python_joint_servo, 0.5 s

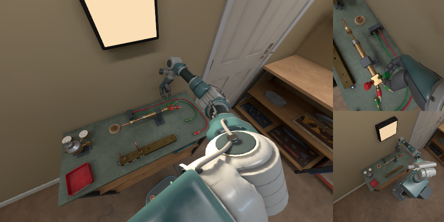R joints 45 43 -29 61 69 -96 -13, 530 -345 177, -61 13 -78, 76 36 -54, 17, tips 14 32 124, 24 63 125, 6 63 125, -10 43 56, -22 41 51. Torso joints 881. Base. Head -35 55. Camera 113 -47 751, 47 -33 -82, -57 -82 0
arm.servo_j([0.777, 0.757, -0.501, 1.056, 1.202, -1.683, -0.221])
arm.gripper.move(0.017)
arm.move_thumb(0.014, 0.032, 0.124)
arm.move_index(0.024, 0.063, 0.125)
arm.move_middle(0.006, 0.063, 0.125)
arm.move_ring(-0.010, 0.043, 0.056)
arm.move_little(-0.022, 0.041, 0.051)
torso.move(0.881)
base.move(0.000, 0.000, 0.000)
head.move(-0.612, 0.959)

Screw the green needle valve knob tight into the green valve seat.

arm.servo_j([0.752, 0.763, -0.495, 1.092, 1.205, -1.675, -0.202])
arm.gripper.move(0.002)
arm.move_thumb(0.015, 0.044, 0.120)
arm.move_index(0.023, 0.056, 0.123)
arm.move_middle(0.006, 0.056, 0.123)
arm.move_little(-0.021, 0.041, 0.051)
